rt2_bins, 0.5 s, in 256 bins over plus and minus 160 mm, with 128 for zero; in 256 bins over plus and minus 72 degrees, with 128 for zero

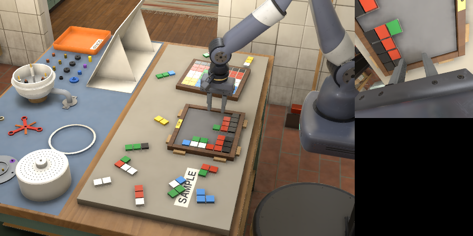R 469 115 73, 0 0 -100, 100 -3 0, 37. Base. Camera 261 1429 1035, 20 -77 -61, -97 -26 0

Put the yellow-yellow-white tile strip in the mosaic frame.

0 115 37 128 129 129 125 168 128 128 128
